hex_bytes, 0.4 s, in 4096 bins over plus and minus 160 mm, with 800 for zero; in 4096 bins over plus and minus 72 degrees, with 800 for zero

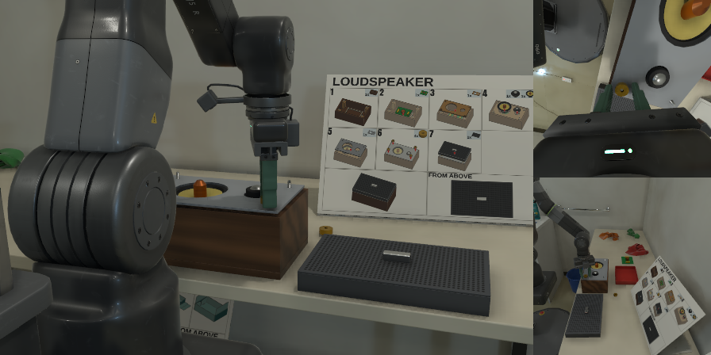R -1 257 853, 0 100 0, -8 0 100, 34. Base. Camera 381, 0 26 97, 100 1 0

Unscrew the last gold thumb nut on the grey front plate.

7F77FE8077FA802D3FB04800800800
